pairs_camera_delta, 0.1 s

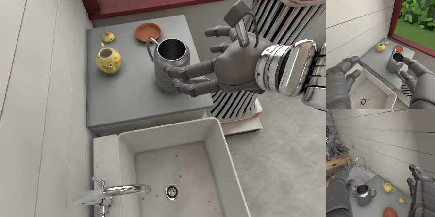R 43 -707 510, -60 79 -9, -79 -57 23, 126, tips 18 -74 147, 18 74 147, -18 74 147, -18 -74 147. L 60 -98 374, -53 -29 79, 71 -66 24, 99, tips 18 58 147, 18 -57 147, -18 -57 147, -18 57 147. Camera 1713, -4 -44 -90

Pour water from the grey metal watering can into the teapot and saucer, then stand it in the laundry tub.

R: position x=+0 y=+0 z=+0 | L: position x=-30 y=-1 z=+46 rotation rx=-6.7 ry=+5.1 rz=+0.0 grip=-14 thumb thumb_x=+0 thumb_y=-6 thumb_z=+0 index index_x=+0 index_y=+11 index_z=+0 middle middle_x=+0 middle_y=+11 middle_z=+0 ring ring_x=+0 ring_y=-11 ring_z=+0
